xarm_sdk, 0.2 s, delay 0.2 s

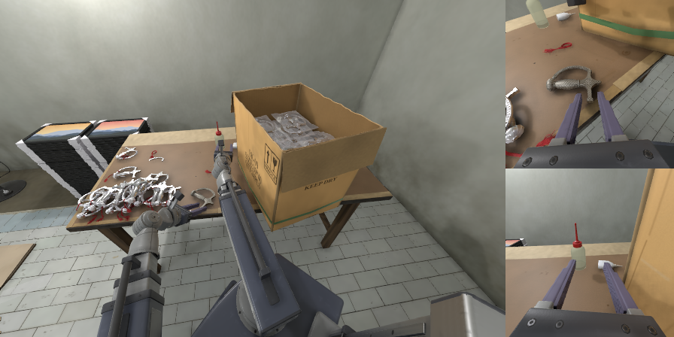R 561 -565 126, 65 -73 -20, -76 -64 -11, 53. L 444 -277 23, 11 -77 -63, -99 -14 0, 30. Camera 10 -68 640, 44 -59 -68, -80 -60 0
right.set_servo_cartesian([560.9, -564.7, 125.5, -151.5, -77.1, -77.6])
right.set_gripper_position(567)
left.set_servo_cartesian([444.4, -276.9, 23.3, -179.7, -51.1, -82.2])
left.set_gripper_position(316)

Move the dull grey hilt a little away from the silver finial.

right.set_servo_cartesian([560.8, -564.8, 125.8, -151.8, -77.0, -77.3])
left.set_servo_cartesian([444.7, -278.8, 14.6, -179.3, -48.4, -82.5])
